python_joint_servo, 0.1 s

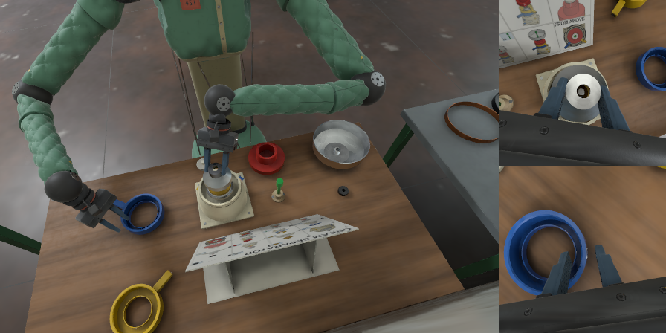R joints 23 57 -30 105 -107 71 -29, 733 -396 74, 25 38 -89, 84 -55 0, 35. L joints 60 30 -74 123 -142 86 58, 676 -54 208, 51 -24 -82, -44 -90 -1, 43. Torso joints 705. Camera 1131 -1 895, -54 6 -84, 18 98 -4
right.servo_j([0.404, 0.994, -0.525, 1.836, -1.875, 1.241, -0.512])
right.gripper.move(0.035)
left.servo_j([1.042, 0.530, -1.285, 2.148, -2.485, 1.493, 1.005])
left.gripper.move(0.043)
torso.move(0.705)

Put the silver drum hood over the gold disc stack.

right.servo_j([0.403, 0.993, -0.526, 1.835, -1.876, 1.240, -0.513])
left.servo_j([1.045, 0.531, -1.295, 2.145, -2.488, 1.485, 1.009])
left.gripper.move(0.033)
torso.move(0.706)
